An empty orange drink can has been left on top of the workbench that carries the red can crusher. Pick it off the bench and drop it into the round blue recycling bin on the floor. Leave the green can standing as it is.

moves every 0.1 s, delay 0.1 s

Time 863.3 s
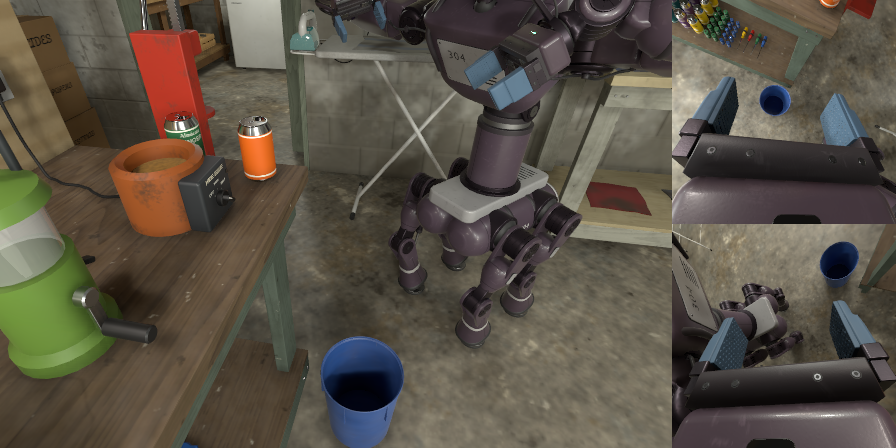C537 R519548515537568437407525473094e497540627 L559549402420560493493502600094e679523382

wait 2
R498500500
R496499499500501500500
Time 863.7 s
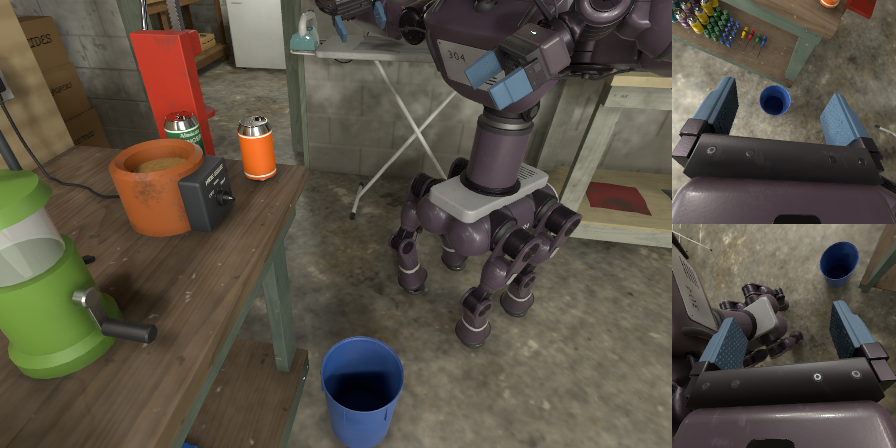C537 R519548515537568437407525473094e497540627 L559549402420560493493502600094e679523382

R492499498500503500500e498504498
R489499498499504500500e498508499
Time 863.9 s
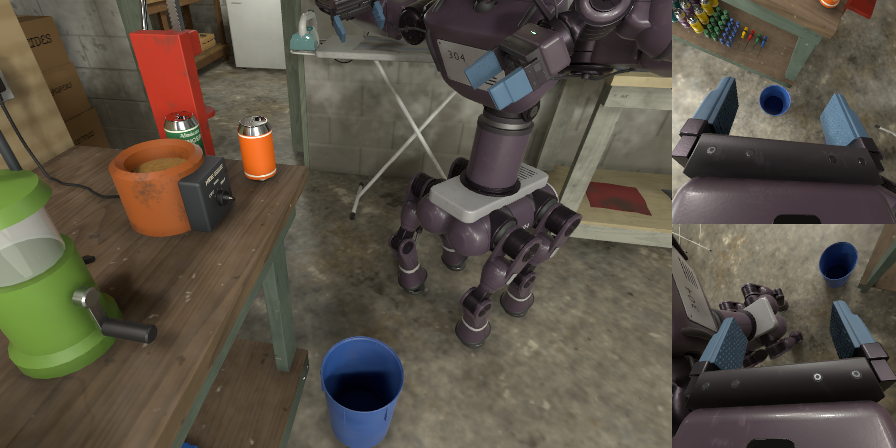C537 R518547514536568437407525474094e497540627 L559549402420560493493502600094e679523382

R487499497499505500500e498507499
R484499497499505500500e497508497
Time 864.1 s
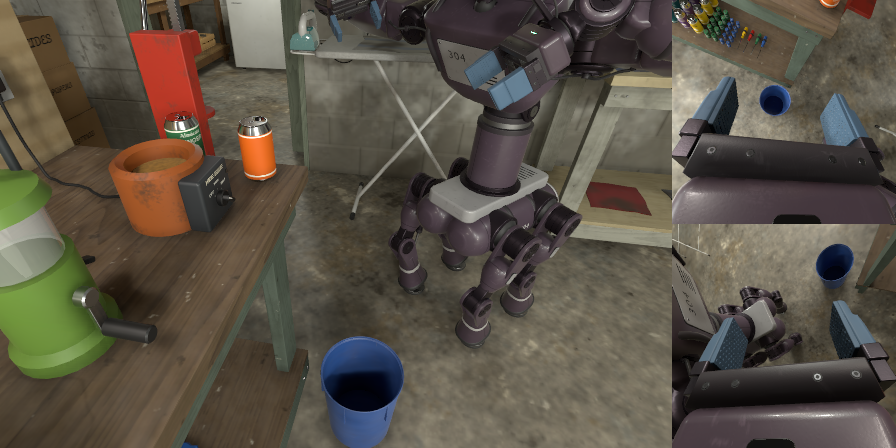C537 R516547514534568435406525477094e497541627 L559549402420560493493502600094e679523382

R482498496499506501500e496509497
R478498495499507500500e495510497
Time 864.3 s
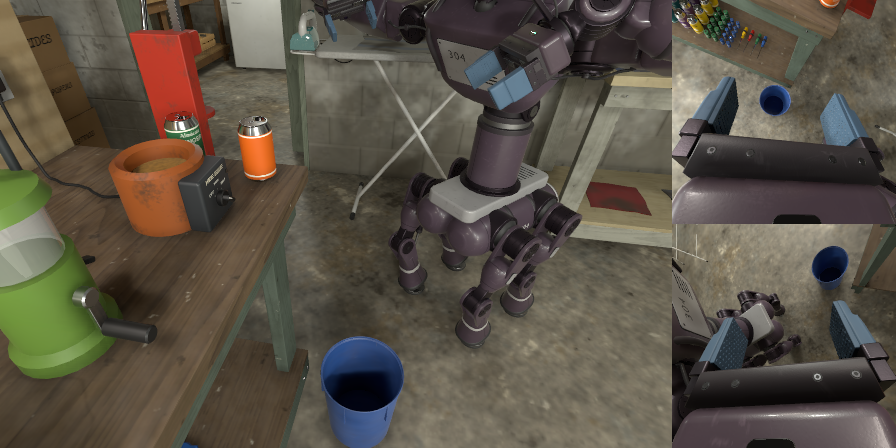C537 R512547513532567433405525480094e496543626 L559549402420559493493502600094e679523382

R475498494499508500500e494511496
R474498494499509500500e493512493
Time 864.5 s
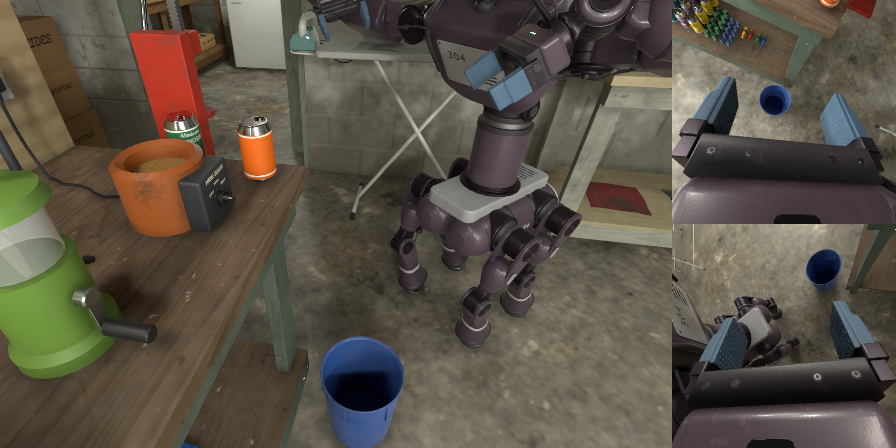C537 R507547512528567431404525485094e495545626 L559549402420560493492502600094e679523382

R473499494499510500500e492514491
R469499492499511499500e491514491
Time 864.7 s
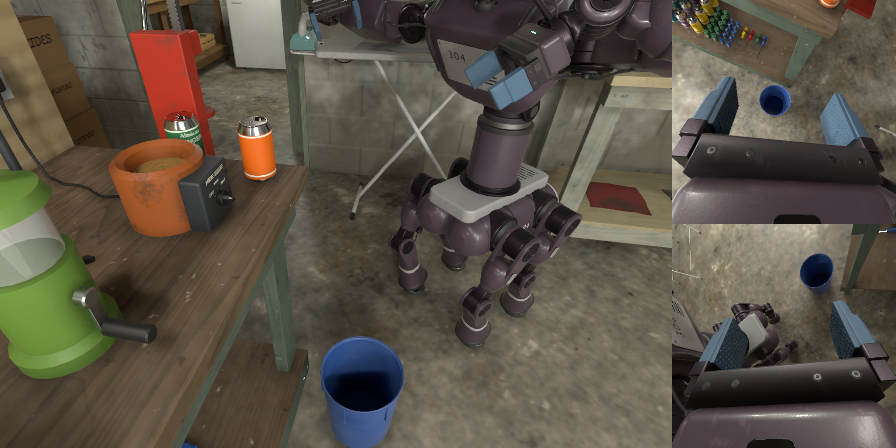C537 R502546511523567429403524491094e494547624 L559549402420560493492502600094e679523382

R468499491499511499500e490513489
R467499491499511499500e489514486
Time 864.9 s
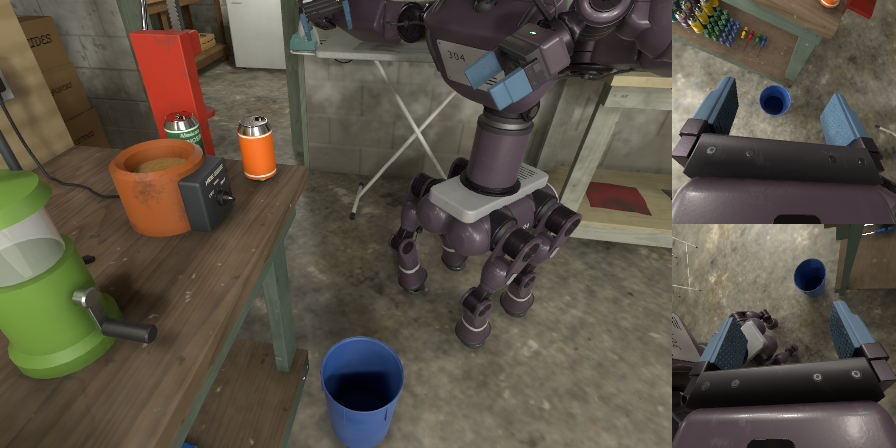C537 R495546509518566427403525499094e492550622 L559549402420560493492502600094e679523382

R466500489499511498500e488513485
R466501487500512498500e487512483
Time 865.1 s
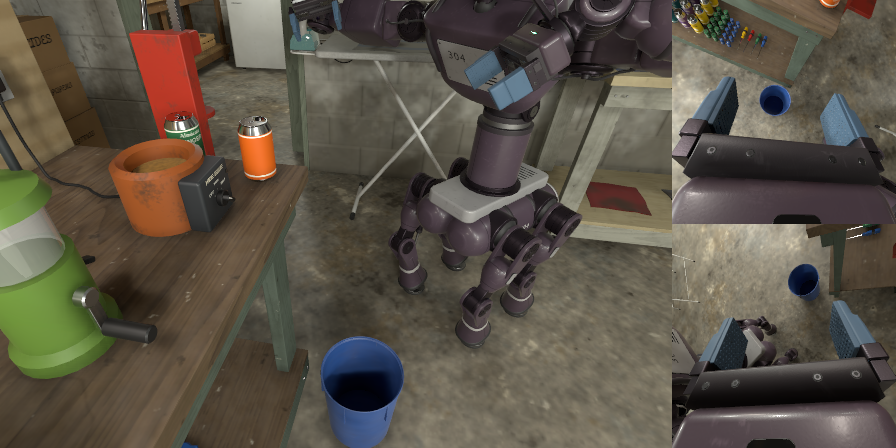C537 R488546507513565425404526506094e490553620 L559549402420560493492502600094e679523382

R467503485500512498500e486512481
R468503483500511498500e486511480
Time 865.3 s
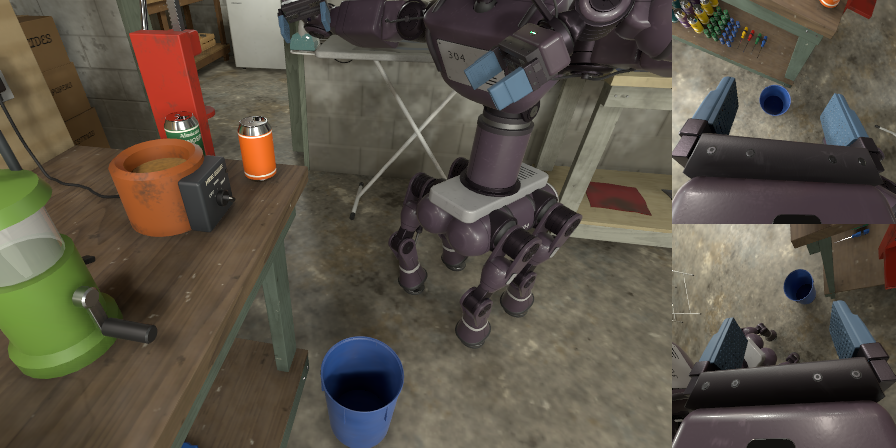C537 R481546504508565425405528515094e487556616 L559549402420560493492502600094e679523382

R470505482501511497500e485511476
R471506479502511496500e484510473
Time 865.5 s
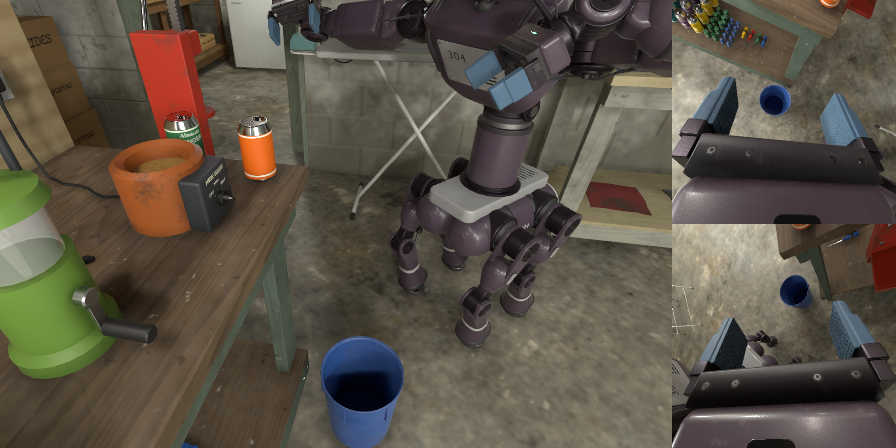C537 R475547500503565424407530522094e484558612 L559549402420560493492502600094e679523382

R475507476502510496500e483508471
R478509473503509496500e483506470
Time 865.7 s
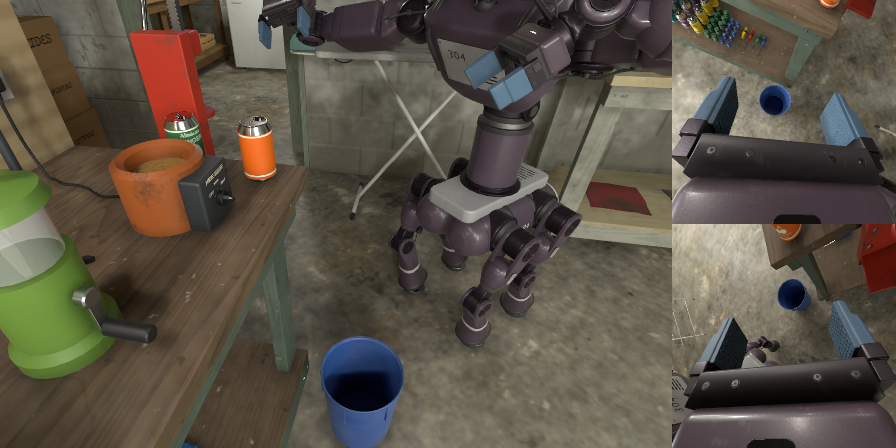C537 R469548495499566425410532529094e481560606 L559549402420560493492502600094e679523382

R482510470504508496500e483504466
R487510468504507496500e484502466
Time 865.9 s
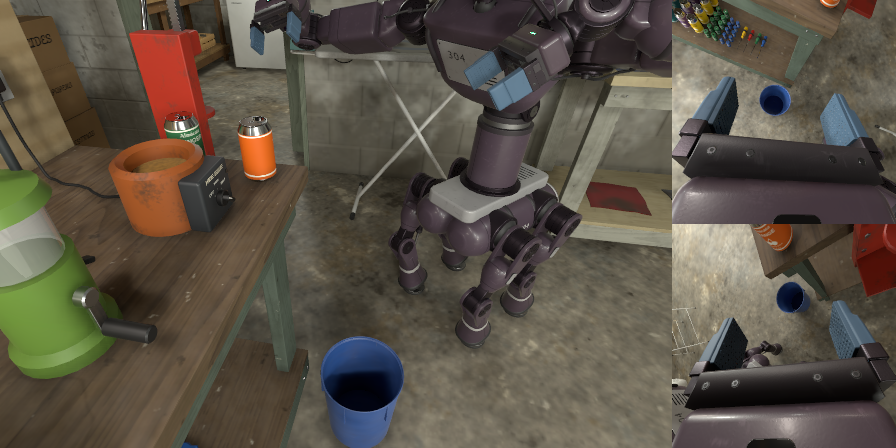C537 R465551489497568427413534536094e477562599 L559549402420560493492502600094e679523382

R491510467505507497500e485499465
R492511466506507498500e486497464
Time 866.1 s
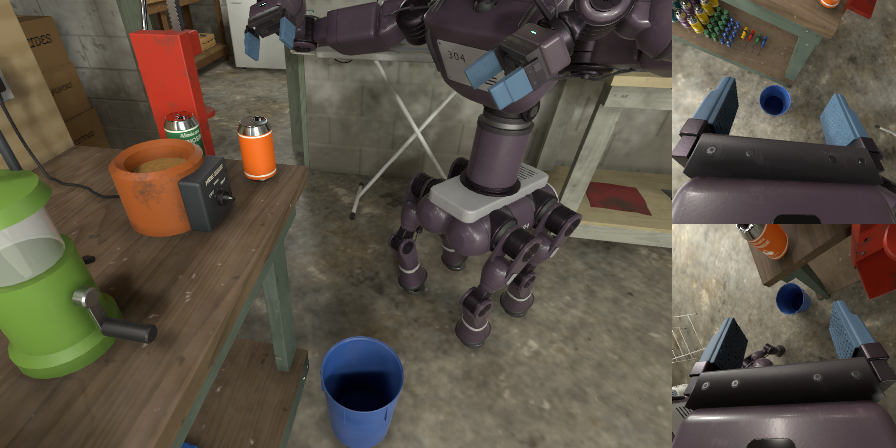C537 R462553482495571430416535541094e474562592 L559549402420560493492502600094e679523382

R495509464506506499500e488494462
R498507465506506500500e489492462
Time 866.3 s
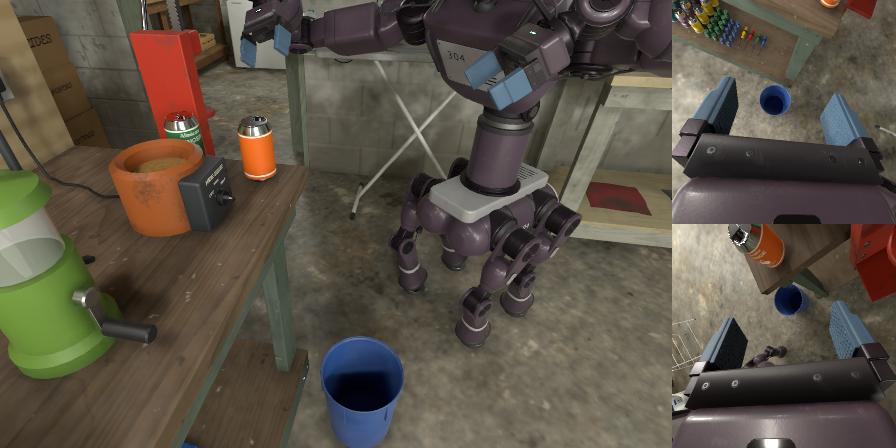C537 R461555475493574433418534547094e471561584 L559549402420560493492502600094e679523382

R500506466506506501500e490489463
R500506467506506502500e491488464
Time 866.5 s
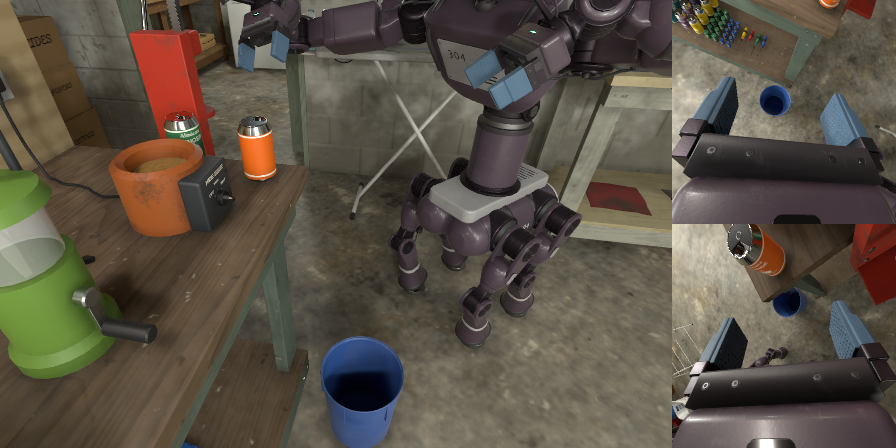C537 R461556468490577437420531552094e469560576 L559549402420559493492502600094e679523382

R500504468506505503500e493486465
R502501470506505504500e495484466
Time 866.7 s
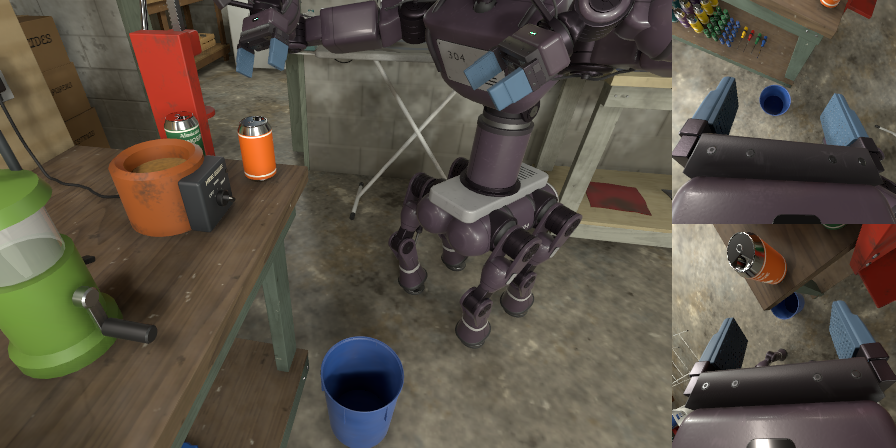C537 R461558461486580441422528556094e467557569 L559549402420560493492502600094e679523382

R503500472506506504500e497482468
R502500474506506505500e498482470
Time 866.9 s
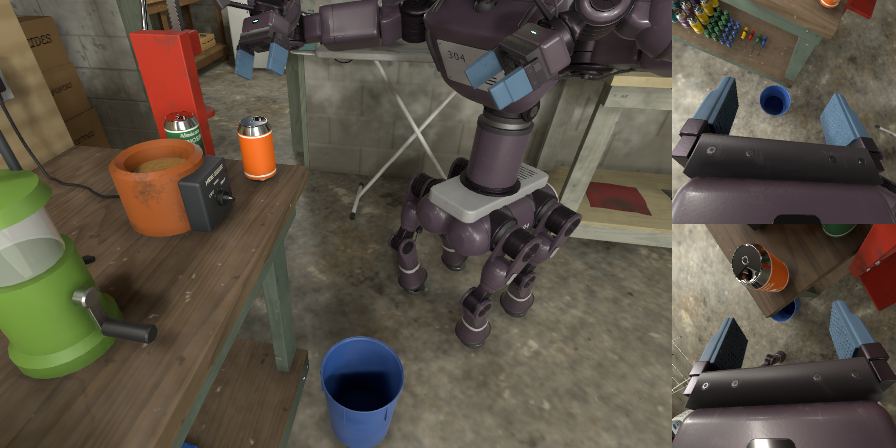C537 R461557454481582445424523560094e466554561 L559549402420559493492502600094e679523382

R502499476505505506500e499483472
R502497479504505506500e500484475
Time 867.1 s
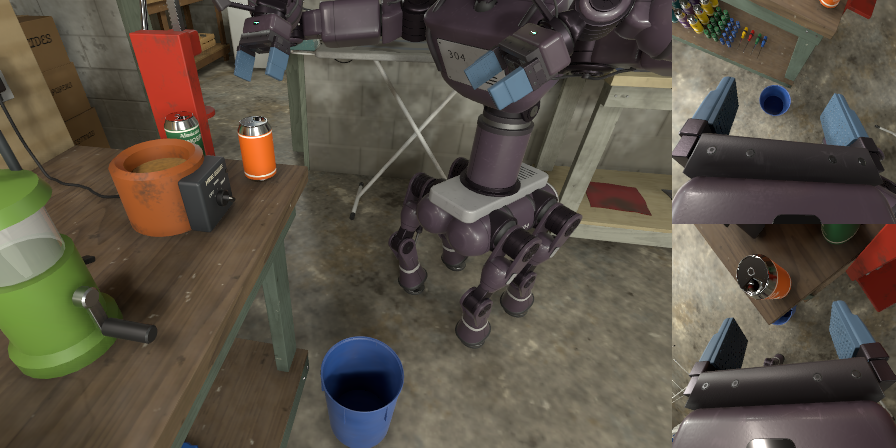C537 R461558449476583450425517564094e465550555 L559549402420560493492502600094e679523382

R502496482503505506500e501484478
R502496484503504506500e501484480
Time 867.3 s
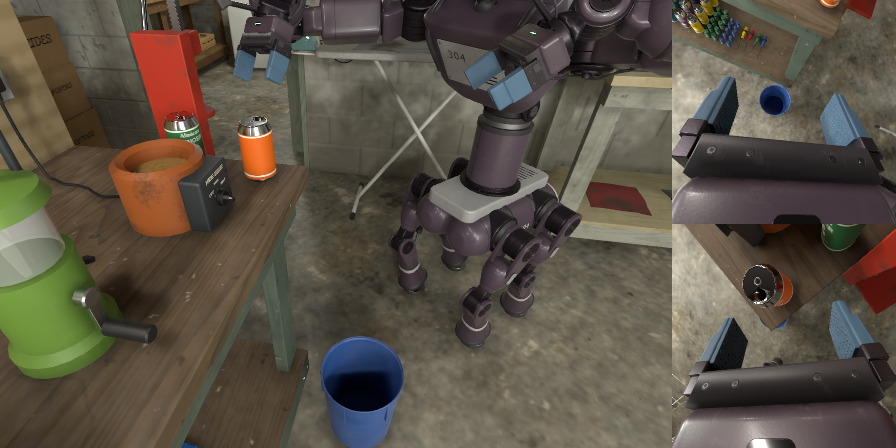C537 R462557445471583453427512568094e465547549 L559549402420560493492502600094e679523382

R501496486503504506500e502485482
R500496488502504505500e502487484
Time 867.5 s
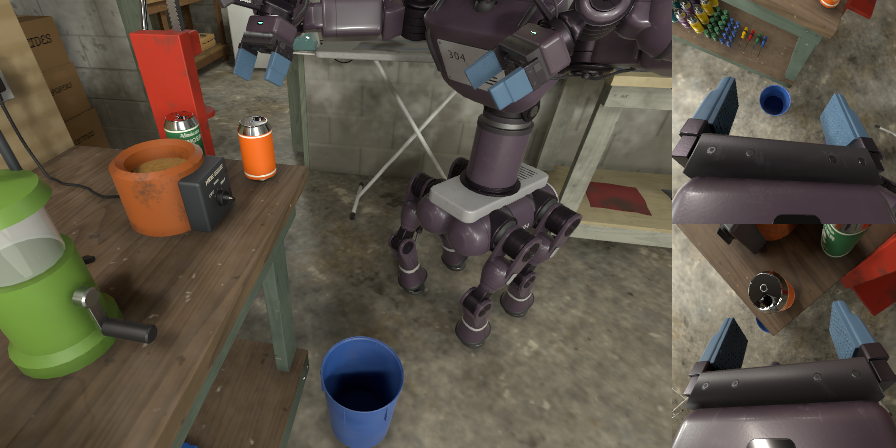C537 R462556442466583456429508570094e466544545 L559549402420560493492502600094e679523382

R501495490502503505500e502489487
R501497492501502504500e502491489
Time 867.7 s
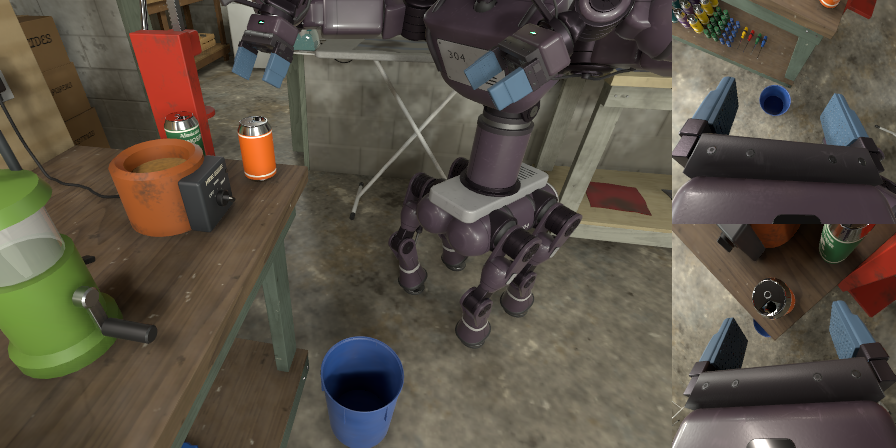C537 R462555439461582458431504572094e466541542 L559549402420560493493502600094e679523382

R500498494501502503500e502493492
R500498496e501495495
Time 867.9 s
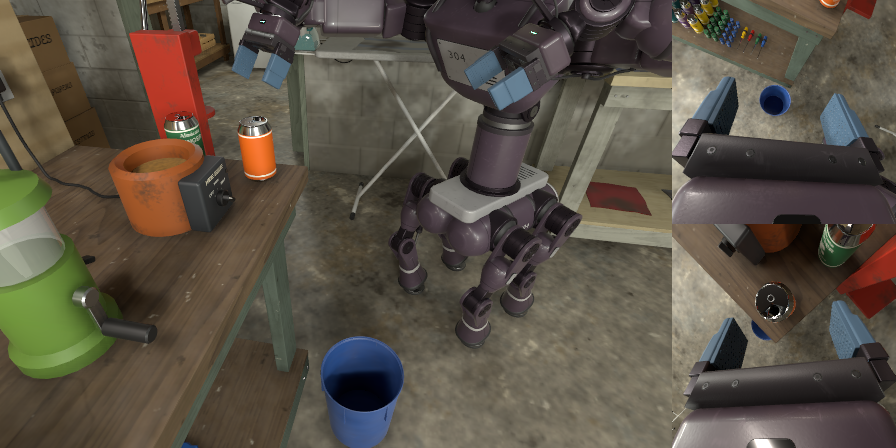C537 R462555437458581459432502573094e467539539 L559549402420560493493502600094e679523382

R501498498500501501500
hold
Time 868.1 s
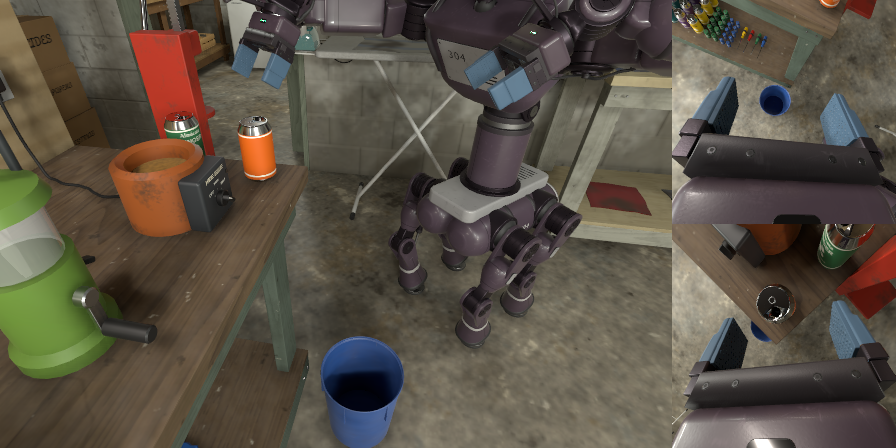C537 R463554437457581460432501574094e467538538 L559549402420560493492502600094e679523382

hold
hold
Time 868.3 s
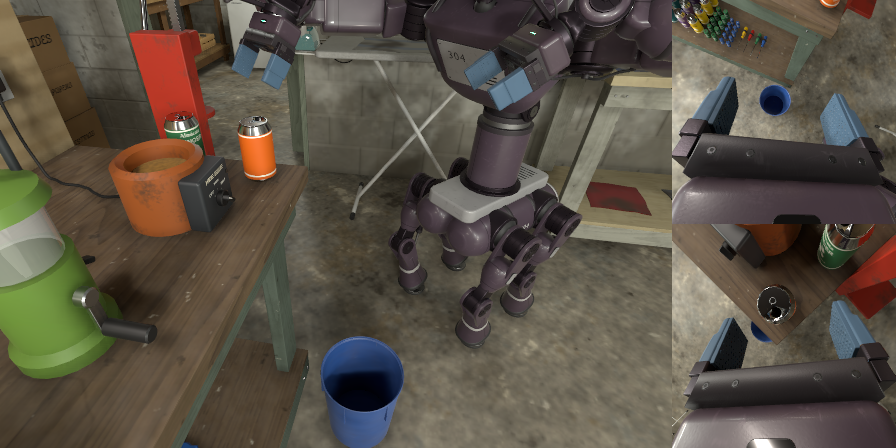C537 R463554437457581460433500574094e467537538 L559549402420560493493502600094e679523382

R500504498
R499510496501500499500
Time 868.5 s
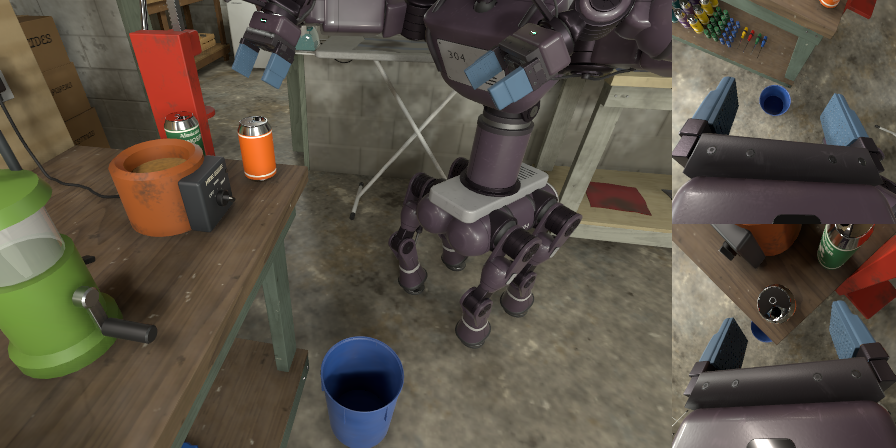C537 R463554437457581460433500574094e467537538 L559549402420560493493502600094e679523382

R499520493502500498500
R498527491503500497500
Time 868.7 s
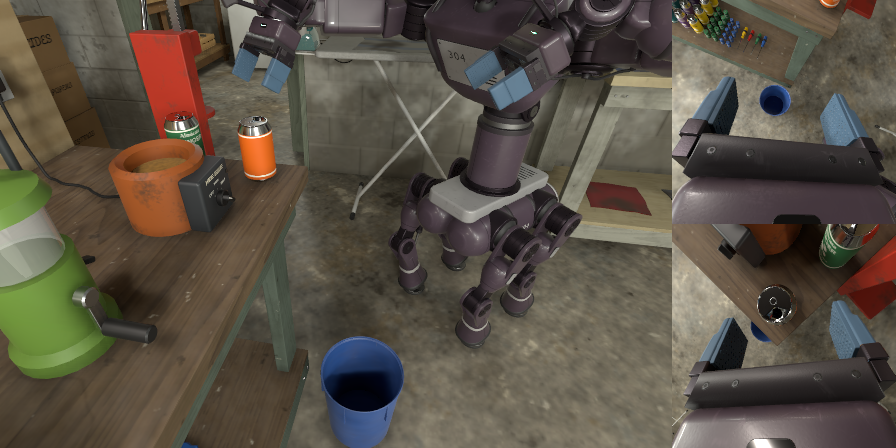C537 R462557436457582461433500574094e467538537 L559549402420560493493502600094e679523382

R498534489503500497500
R497536487503500497500
